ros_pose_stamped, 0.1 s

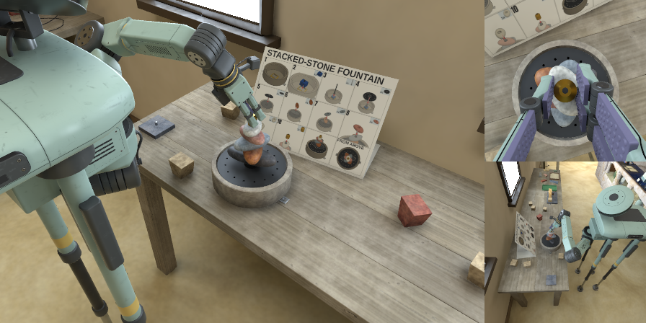R 578 -109 238, 47 -14 -87, -30 -95 0, 23. Base. Camera -47 -611 785, 57 49 -66, 65 -76 0
pose: {position: {x: 0.5776, y: -0.1087, z: 0.2381}, orientation: {x: 0.957, y: -0.146, z: 0.250, w: 0.036}}
gripper: {position: 0.0228}
base: {forward: 0.0000, left: 0.0000, turn_left: 0.000}

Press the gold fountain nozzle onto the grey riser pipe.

pose: {position: {x: 0.5781, y: -0.1087, z: 0.2410}, orientation: {x: 0.957, y: -0.146, z: 0.250, w: 0.036}}
gripper: {position: 0.0000}
base: {forward: 0.0000, left: 0.0001, turn_left: 0.000}
